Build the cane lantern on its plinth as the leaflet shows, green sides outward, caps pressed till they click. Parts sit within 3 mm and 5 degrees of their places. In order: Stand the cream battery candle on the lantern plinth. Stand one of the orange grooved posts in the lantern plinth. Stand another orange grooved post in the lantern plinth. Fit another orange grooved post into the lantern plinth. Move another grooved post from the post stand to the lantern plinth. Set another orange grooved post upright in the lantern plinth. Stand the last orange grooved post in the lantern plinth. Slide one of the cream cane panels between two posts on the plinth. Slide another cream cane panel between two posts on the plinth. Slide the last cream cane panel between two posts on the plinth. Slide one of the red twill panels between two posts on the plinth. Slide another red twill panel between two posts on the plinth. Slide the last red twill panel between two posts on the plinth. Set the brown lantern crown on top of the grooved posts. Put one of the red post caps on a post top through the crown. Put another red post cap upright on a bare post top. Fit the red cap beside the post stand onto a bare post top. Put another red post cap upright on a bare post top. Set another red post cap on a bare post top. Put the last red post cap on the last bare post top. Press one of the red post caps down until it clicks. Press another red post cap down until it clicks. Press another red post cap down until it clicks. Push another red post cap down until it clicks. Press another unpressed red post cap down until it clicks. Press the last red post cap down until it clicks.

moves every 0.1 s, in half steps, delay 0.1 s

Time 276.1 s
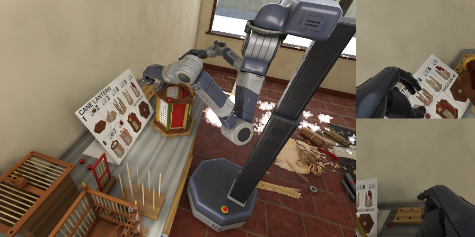C541 R521623521447558438416476549071t515488623i515604624m506543574r490540566l478539559e617624484 L481602417473593526566537435030t515476625i524431625m507431625r490460566l479461560e564619377

R463464346460460493500
R481468380468468492500
R492476414478476494500
R497484447488484497500
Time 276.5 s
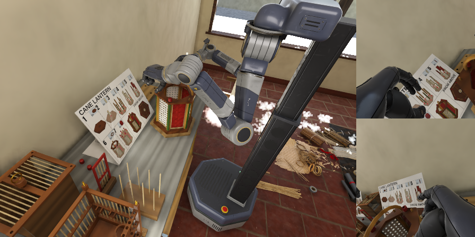C541 R512615483475535410403494524071t515488623i515604624m506543574r490540566l478539559e609621478 L481602416473593526566538435030t515476625i524431625m507431625r490460566l479461560e564619377

R501492476
hold
R503498503500500500500
R503498503
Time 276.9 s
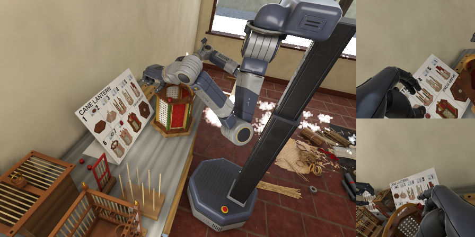C541 R511613478480532407402496519071t515488623i515604624m506543574r490540566l478539559e608621478 L481602417473593526566538435030t515476625i524431625m507431625r490460566l479461560e564619377

hold
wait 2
R503496501
hold
hold
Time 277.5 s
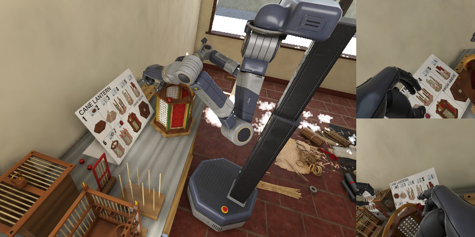C541 R511613478480532407402496519071t515488623i515604624m506543574r490540566l478539559e608621478 L481602417473593526566538435030t515476625i524431625m507431625r490460566l479461560e564619377

R502498499
hold
R502498499
R501494497
R495486493499498503500
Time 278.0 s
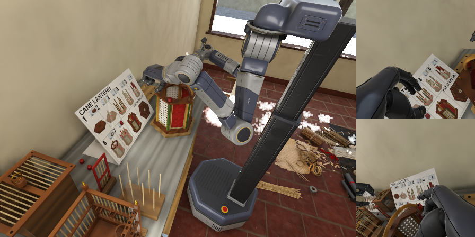C541 R511613478480532407402496519071t515488623i515604624m506543574r490540566l478539559e607620477 L481602417473593526566538435030t515476625i524431625m507431625r490460566l479461560e564619377

R490478487498496505500
R486470482498494505500e479494502
R482464479498494505500e478494509
R478456479497494508500e473492509
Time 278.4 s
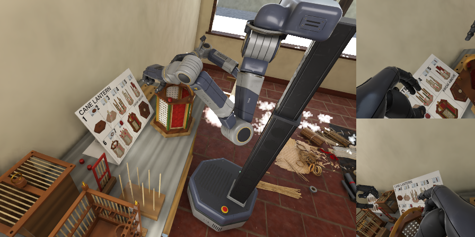C541 R509608475482531406402494517071t515488623i515604624m506543574r490540566l478539559e604619477 L481602416473593526566538435030t515476625i524431625m507431625r490460566l479461560e564619377

R477450477497492508500e468490511
R476444475499490509500e465490515
R476440473502490510500e463488520
R476440473504490509500e462486523
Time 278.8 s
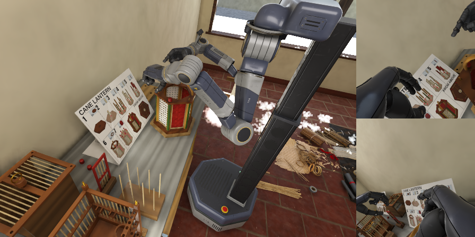C541 R503598470487528405401488510071t515488623i515604624m506543574r490540566l478539559e598617480 L481602417473593526566538435030t515476625i524431625m507431625r490460566l479461560e564619377

R477440477506490508500e460484528
R480440478508492508500e460484534
R481444482509492507500e461482541
R483452486513492505500e460478545
